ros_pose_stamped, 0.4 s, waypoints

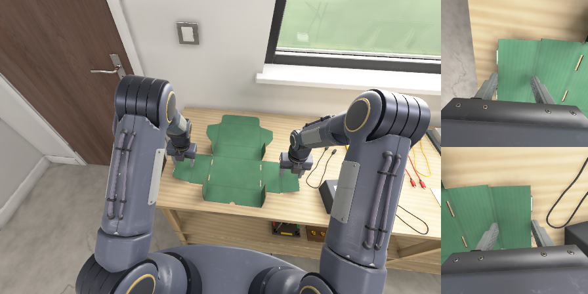R 498 -235 36, -1 -8 -100, -3 -100 8, 62. L 510 217 34, 0 8 -100, -2 -100 -8, 63. Base. Head 6 52. Camera 49 8 765, 61 7 -79, 11 -99 0
right_pose: {position: {x: 0.4983, y: -0.2348, z: 0.0359}, orientation: {x: 0.999, y: -0.014, z: -0.003, w: 0.039}}
right_gripper: {position: 0.0621}
left_pose: {position: {x: 0.5098, y: 0.2170, z: 0.0343}, orientation: {x: -0.999, y: 0.008, z: -0.001, w: 0.041}}
left_gripper: {position: 0.0628}
base: {forward: 0.0000, left: 0.0000, turn_left: 0.000}
head: {pan: 0.106, tilt: 0.910}

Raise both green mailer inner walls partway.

right_pose: {position: {x: 0.4989, y: -0.1926, z: 0.0749}, orientation: {x: 1.000, y: -0.014, z: -0.001, w: -0.008}}
right_gripper: {position: 0.0596}
left_pose: {position: {x: 0.5086, y: 0.1747, z: 0.0740}, orientation: {x: -1.000, y: 0.008, z: -0.002, w: -0.008}}
left_gripper: {position: 0.0602}
head: {pan: 0.104, tilt: 0.910}
